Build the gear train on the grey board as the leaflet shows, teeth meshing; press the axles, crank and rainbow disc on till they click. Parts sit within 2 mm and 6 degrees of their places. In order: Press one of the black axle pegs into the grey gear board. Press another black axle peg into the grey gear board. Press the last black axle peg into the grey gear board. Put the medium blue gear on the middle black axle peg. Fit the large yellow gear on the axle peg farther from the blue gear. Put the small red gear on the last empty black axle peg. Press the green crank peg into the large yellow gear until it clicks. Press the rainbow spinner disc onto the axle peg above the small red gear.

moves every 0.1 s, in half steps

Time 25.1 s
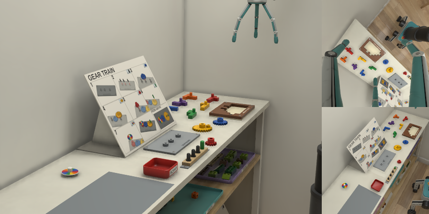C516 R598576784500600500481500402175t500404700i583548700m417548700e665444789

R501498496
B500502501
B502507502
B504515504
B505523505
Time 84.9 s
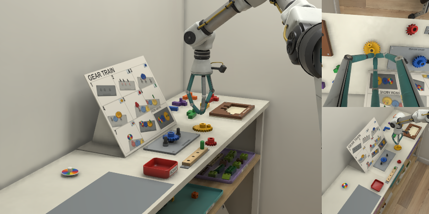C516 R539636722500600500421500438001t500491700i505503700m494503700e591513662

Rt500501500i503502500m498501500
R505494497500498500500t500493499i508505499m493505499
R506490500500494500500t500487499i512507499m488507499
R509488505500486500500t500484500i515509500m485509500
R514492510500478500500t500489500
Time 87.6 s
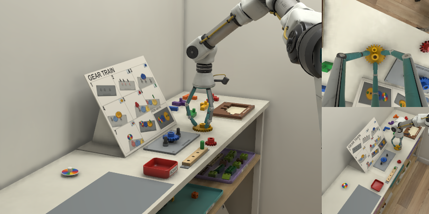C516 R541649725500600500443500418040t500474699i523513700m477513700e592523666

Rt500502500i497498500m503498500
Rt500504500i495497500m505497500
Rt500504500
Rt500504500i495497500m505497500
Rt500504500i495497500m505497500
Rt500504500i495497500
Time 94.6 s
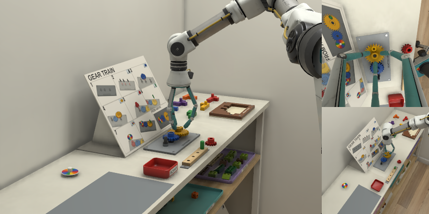C516 R517641695501600499545499411037t500475699i521512699m478512700e591522665

R535454479524500511500e523404465
R555464470535500516500e524376447
R565476463540500520500e516376438
R566488459539500522500e522408448
R560494457536500521500e553460476
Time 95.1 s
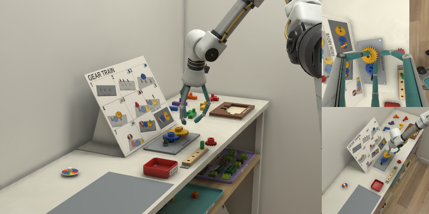C516 R527635692490596525544527414039t500474699i523513699m477513700e595499655

R559498457536500521500e587508503
R556500458537500521500e599538517
R557504461541500523500e594552519
R557504461543500523500e582560520
R555508460541500524500
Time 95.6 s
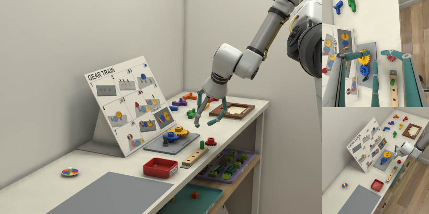C516 R539635686477584550538555425039t500474699i523513699m477513700e613504656

R552512463537500521500
R543518469530500517500
R528524477521500513500
R514522487514500508500
R506514493
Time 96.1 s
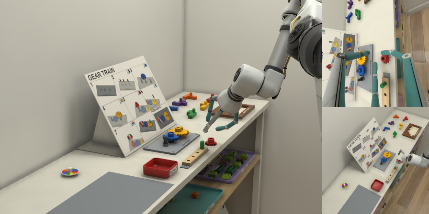C516 R545638682469571563531570436039t500474699i523513699m477513700e617515661

R503506497
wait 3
R501498498
hold
hold
R498498499
hold
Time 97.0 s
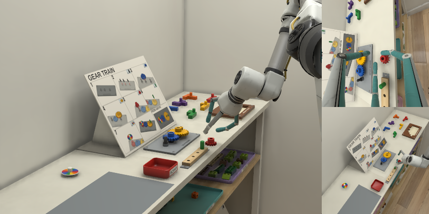C516 R545639682469570564530571437039t500474699i523513699m477513700e616516662

hold
hold
hold
R501510496
R501522496
R501534496
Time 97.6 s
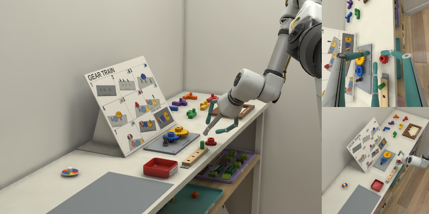C516 R545642682469570564531571437039t500474699i523513699m477513700e615518662

R501538496
R501532496
R501522498
R501512498
hold
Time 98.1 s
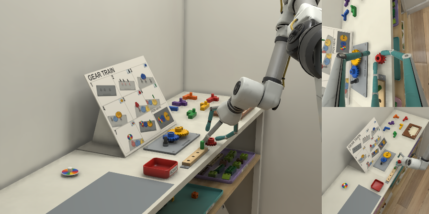C516 R545647682469570564531571437039t500474699i523513699m477513700e612523665

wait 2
Ri498499501m503499501
Rm502499501
Ri498499501m502499501
Ri497498500m504498500
Ri497498500
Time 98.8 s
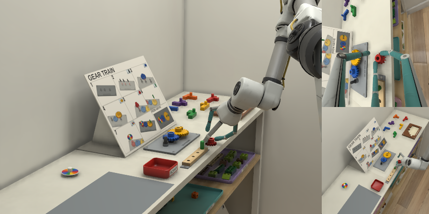C516 R545648682469570564531571437035t500474699i520512700m480511701e612523665

Ri497498500m504498499
Ri497498500m504498499
Ri496498500m504498500
hold
Rm503498500
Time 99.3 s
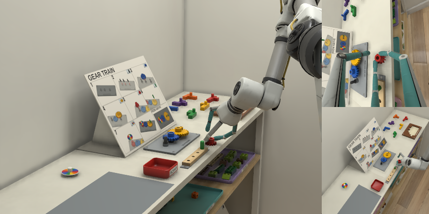C516 R545648682469570564531571437030t500474699i517509701m484509701e612523665

Ri496499499m505498499
Rm506498498
Rm507499498
Rm508500498
R501488498
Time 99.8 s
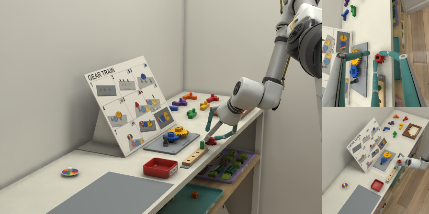C516 R545648682469570564531571437029t500474699i518509701m485508700e612523665

R501474498500498500500
R497452497500494500500e530466484
R489426495500490500500
R470416489500486500500
R444422484500482500500
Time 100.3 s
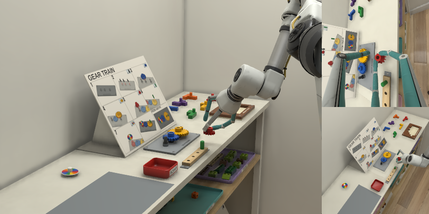C516 R542636681465570562534571438029t500474699i518509701m486509700e617515661

R415446477500478500500
R393470473500476500500
R381486471502474501500e460538524
R375494470501474502500e455552526
R383500472501476502500e455556526
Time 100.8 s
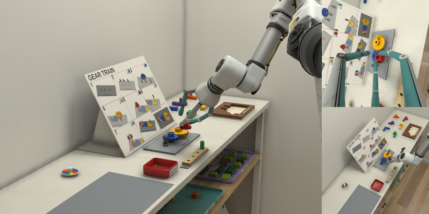C516 R519631676455570556544571445029t500474699i518509701m486509700e612517663

R397504474499480502500e456554523
R421512479500486500500
R449518483500490500500
R472520490
hold
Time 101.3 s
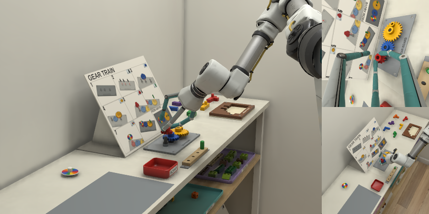C516 R505634672451570551549571449029t500474699i518509701m486509700e604526666

hold
R501500498
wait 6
R502496499
hold
hold
R502500494501498496500
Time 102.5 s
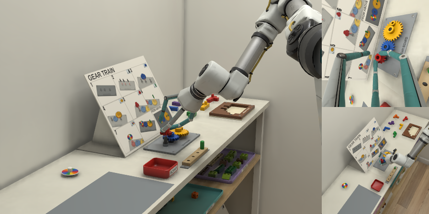C516 R505635672451570551549571449029t500474699i518509701m486509700e604527667

R498504491502494494500
R499510489502494494500
R500512494
R501512496
R502512499
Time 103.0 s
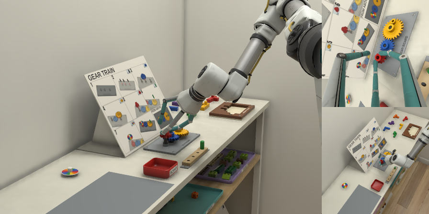C516 R504638671451571551552570451029t500474699i518509701m486509700e602528667

R502512499
R502514499
R502512499
R502512499
R501508498
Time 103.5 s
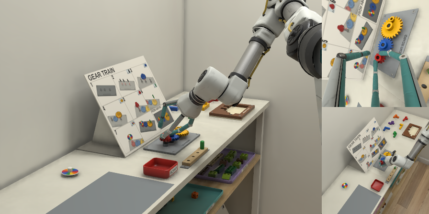C516 R504641671451571550552570451029t500474699i518509701m486509700e601530668

R501508498
hold
hold
hold
R503498497
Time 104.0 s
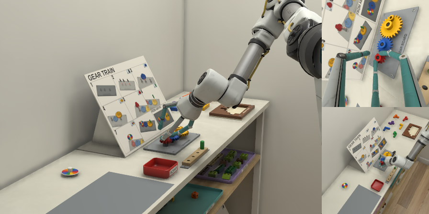C516 R504642671451571550552570451029t500474699i518509701m486509700e600531668

hold
hold
hold
Ri497500499m503500499
R501498498i500500501m500501500
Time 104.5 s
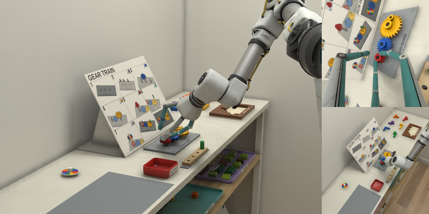C516 R504642671451571550552570451029t500474699i518509701m486509700e600531668

Rt500499500i501501500m499501500
Rt500498500i502501500m499501500
R502498499t500497500m498501500
Rt500498500i502501500
Rt500501500i503502499m497502499
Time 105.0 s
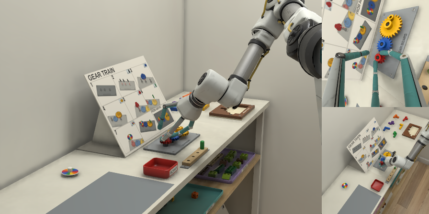C516 R504643671451571550552570451035t500471699i521510701m483510701e600532668

Rt500502500i502502499m495503499
Rt500503500i501502499
R501496498t500503500i499501499
R501494498t500502500m499500500
hold
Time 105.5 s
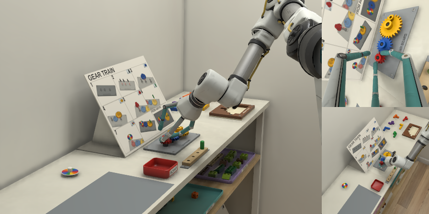C516 R504642671451571550552570451037t500475699i522512699m478513700e600532668

R501486498
R502472499
R512462495497498495500
R528458489491494489500
R546464486482492482500
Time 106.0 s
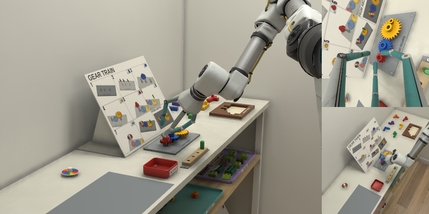C516 R507637671453574548555567450037t500475699i521512699m478512700e603527667

R558472481476488476500e545412467
R564480481473486471500e534408462
R562486481470484468500e514404458
R559490482470484466500e489398453
R555490483471484464500e458392446
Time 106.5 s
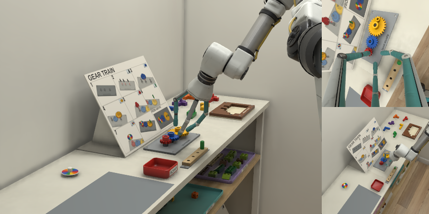C516 R520636666467590528572543446037t500476699i521512699m478512700e609507659

R555492483471486464500e425386436
R553492482473486465500e393386425
R553498482475486465500e378406427
R551508482477486466500e398446451
R545522482478486469500e439498495
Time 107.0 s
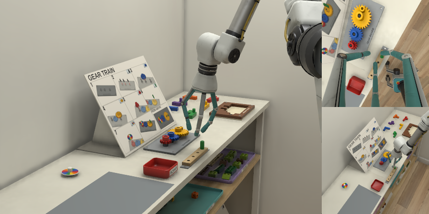C516 R532636662488599508585514449037t500475699i521512699m478512700e592487646

R537540482481488472500e472542531
R527548487485492479500e487560546
R515550490491496487500e484556541
R507538496e483540528
Re487524517
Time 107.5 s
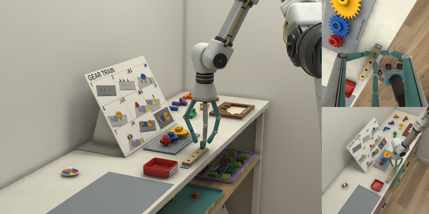C516 R536645660500600500588500452037t500475699i521512699m478512700e586494651

R503508497
hold
hold
hold
hold
Rt500504500i496498500m505498500
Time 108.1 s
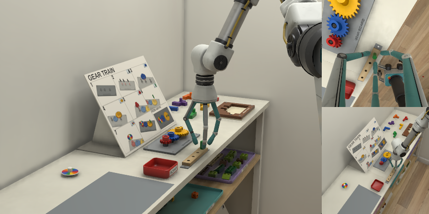C516 R536646660500600500588500452037t500476699i521512699m478512700e585494651

hold
Rt500504500i496498500m505497500
Rt500504500i496497500m504497500
Rt500504500i496497500m504497500
Rt500504500i496497500m505497500
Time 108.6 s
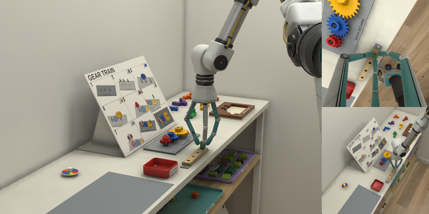C516 R536646660500600500588500452021t500483699i515508699m486508700e585494651

Rt500504500i496498500m505497500
Rt500504500i496498500m505497500
Rt500504500i496498500m505497500
Rt500504500i496498500m505497500
Rt500499500i499500500m502499499
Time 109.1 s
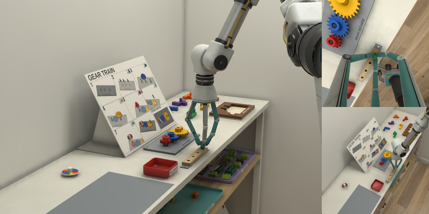C516 R536646660500600500588500452011t500487700i511506700m491505701e585494651

Rt500504499i494497498m506496497
Rt500508497i489494496m511493495
Rm511494496
Ri490494496
hold
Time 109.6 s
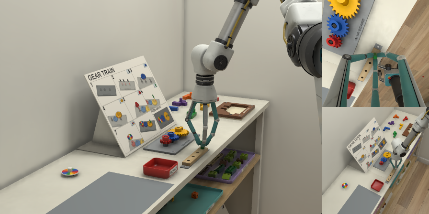C516 R536646660500600500588500452009t500488699i510506700m492504700e585494651

hold
R501482496
R500464500
R497436510
R493418525498500501500
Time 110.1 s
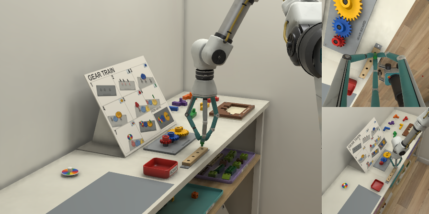C516 R536640661500600500588501452009t500488699i510506700m492504700e588492650

R482422553
R471442579495500503500e545532526
R461468605493500502500e521558542
R454486620i491493496
R455494626495500503500
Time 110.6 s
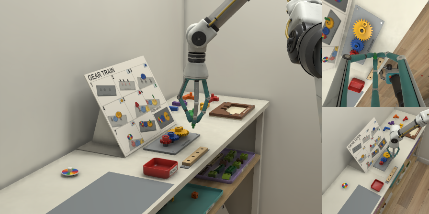C516 R529631679498600496588500452009t500487699i510505700m492504700e596497654

R455496624495500503500
R461502612t500506498i492494496m508496496e478588546
R466508594498500501500t500505498i494495497m507497497e472582538
R476518566
R486522542m506496498
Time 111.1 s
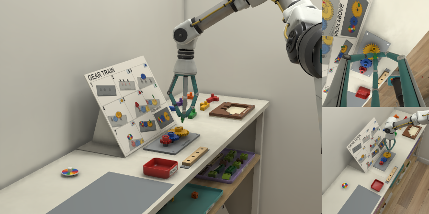C516 R521633699497600493588499452010t500487699i510505699m492505699e593513662

R494518519t500505499
hold
R500502500
hold
R503498497
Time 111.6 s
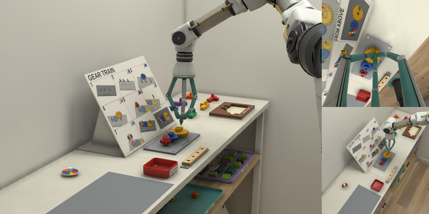C516 R520635701497600494588500452010t500487699i510505699m492504699e592516663

hold
hold
hold
R501500498
R499504498502500499500
R499506498
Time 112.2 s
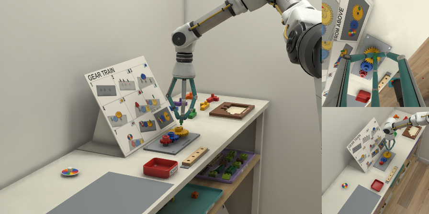C516 R520636701497600494588500452010t500487699i510505699m492504699e592516663

R501508498
R502508499
R502508499500500500500
R504508499498500501500
R504508501493500502500
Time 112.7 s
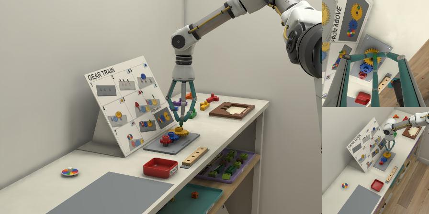C516 R520638701497600494588499452010t500487699i510505699m492504699e591518664

R507508504490500505500
R507510506488500505500
R507508504490500505500t500506498i492495497m507496497e509540513
R504508499t500507498m508495497e509540513
Rt500508497i490494496m509495497
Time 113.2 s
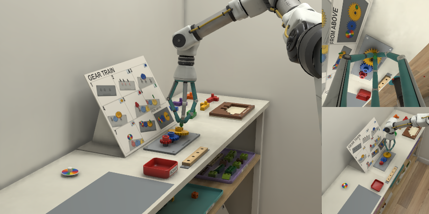C516 R520639702494599488588499452009t500487699i510505699m492504699e593522666

R503504497
hold
Ri491493496
hold
hold
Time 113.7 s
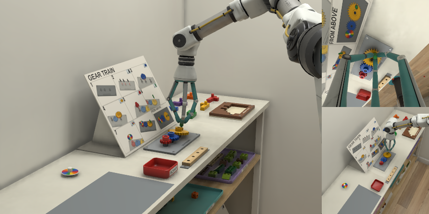C516 R521640702494599488588499452009t500488699i510505699m492504699e594523666

R505506497496500501500e507536510
R504510499493500502500e521556514
R506512500493500504500e528572519
R504514499493500504500e527574516
R503516497493500502500e517570513
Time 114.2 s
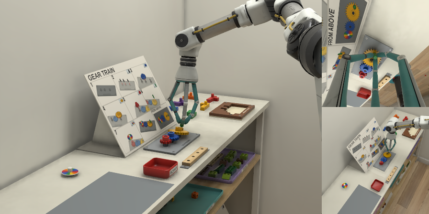C516 R521640703492598484588500452009t500488698i510505699m492504699e599531668

R501514496493498502500e512562510
R501514496e507550506
Re498538506
hold
hold
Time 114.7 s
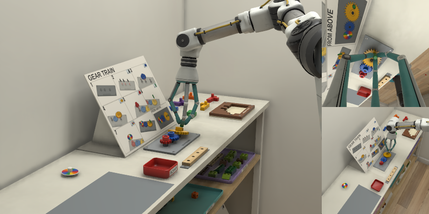C516 R521641703491598481588499453009t500488698i510505699m492504699e602538669

R500510492
hold
hold
hold
R500510494
R500510494498500499500
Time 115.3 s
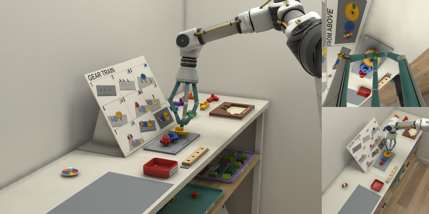C516 R521641703491598482588499453009t500488698i510505698m492505699e602539669

hold
R500512494e493522502
R500512494498500499500
hold
hold
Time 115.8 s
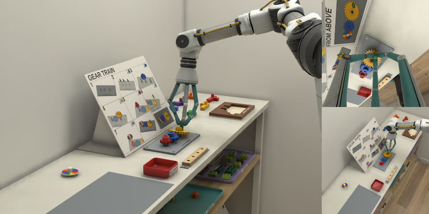C516 R521642703491598481588499453009t500488698i510505698m492505699e602541669

hold
hold
R499502489510500495500
R495500482520500489500
R491498474529500486500
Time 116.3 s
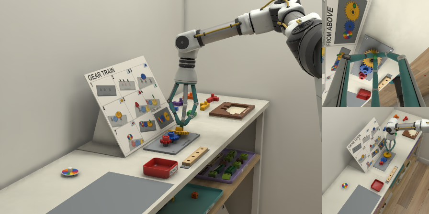C516 R521642702494599487588499452009t500488698i510505699m492504699e602540669

R489496472530500484500
R489498474524500488500
R490500476517500492500i490494497m507494497
R492500483
hold
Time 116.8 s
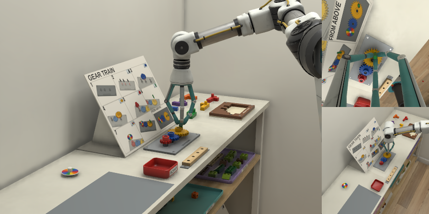C516 R519641700500600501588500452009t500488698i511505699m493504699e602539669

R501498496501498498500
R504494501
R504494501
Ri489494496m507493497
Rt501505499i492496497m504495498
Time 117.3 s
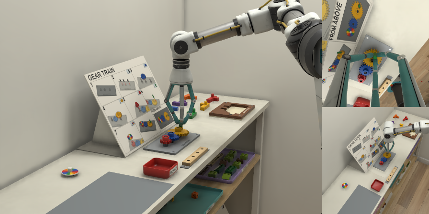C516 R519640700501600501588499453009t500487698i510505699m492504700e602539669

hold
hold
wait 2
Rt500503499i496498499m502498499
Rt500500499i500500501m501500500
Rt500499500i501500500m499500500
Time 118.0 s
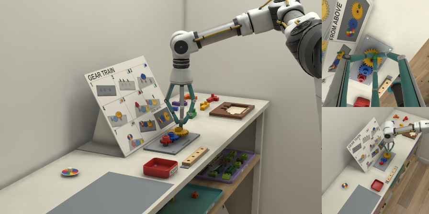C516 R519640700501600501588499453011t500486699i511506699m491505700e602539669

Rt500498500i501501500m499501500
R501494498t500498500i502501499m498501499
R502492499t500497500i502501500m497501500
R502478499t500495500i505503500m492504500
R501460496500502500500t500497500
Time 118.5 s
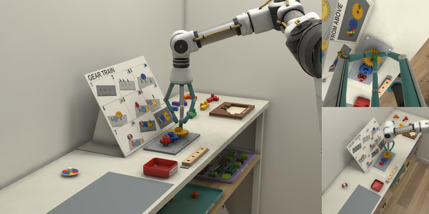C516 R519639701501600501588499453019t500482699i514507699m487507700e602538669

R494436484500508500500
R485420464500516500500t500500501m499501500
R467430434500526500500m500501500
R453452405500532500500
R440476384500536500500i500501500
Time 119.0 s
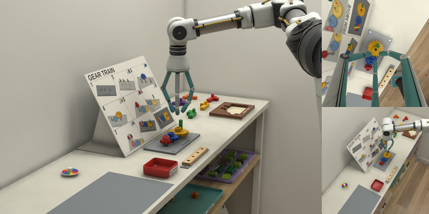C516 R515627692501600501582500442026t500480700i517509699m483510700e603537669

R436490377500540500500
R435496375498542501500
R435496375498546501500
R435496373498546501500
R435498373500548500500
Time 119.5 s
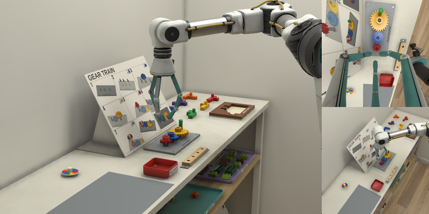C516 R501626667501600500561500421027t500480700i517510699m483510700e593544670

R435498373500548500500
R435498375500548500500
R434496376499548502500
R432496378499548502500e406550479
R424496382499546502500e396552470
